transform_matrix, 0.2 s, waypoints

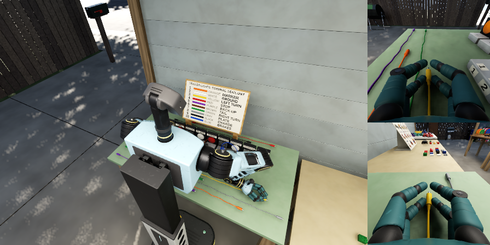R 296 -440 36, 0 -95 -31, -100 0 0, 3, tips 19 -10 131, 19 10 131, -19 12 132, -19 -12 132. L 285 209 38, -2 95 -31, 100 2 0, 4, tips 19 10 131, 19 -10 131, -19 -12 132, -19 12 132. Base. Camera -378 -390 1154, 62 42 -66, 49 -87 -9
right matrix: -0.001 -1.000 0.001 0.296 -0.311 -0.001 -0.950 -0.440 0.950 -0.002 -0.311 0.036; gripper: 0.003; thumb: 0.019 -0.010 0.131; index: 0.019 0.010 0.131; middle: -0.019 0.012 0.132; ring: -0.019 -0.012 0.132
left matrix: -0.006 1.000 -0.019 0.285 0.310 0.020 0.950 0.209 0.951 0.000 -0.310 0.038; gripper: 0.004; thumb: 0.019 0.010 0.131; index: 0.019 -0.010 0.131; middle: -0.019 -0.012 0.132; ring: -0.019 0.012 0.132
base: 0.000 0.000 0.000

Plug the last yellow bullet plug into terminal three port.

right matrix: 0.000 -1.000 0.001 0.276 -0.310 -0.001 -0.951 -0.438 0.951 -0.001 -0.310 0.040; gripper: 0.004; middle: -0.019 0.001 0.127; ring: -0.019 0.000 0.127
left matrix: -0.006 1.000 -0.019 0.266 0.310 0.020 0.950 0.207 0.951 0.000 -0.310 0.043; thumb: 0.019 0.010 0.132; index: 0.019 -0.011 0.131; middle: -0.019 -0.003 0.128; ring: -0.019 0.001 0.128
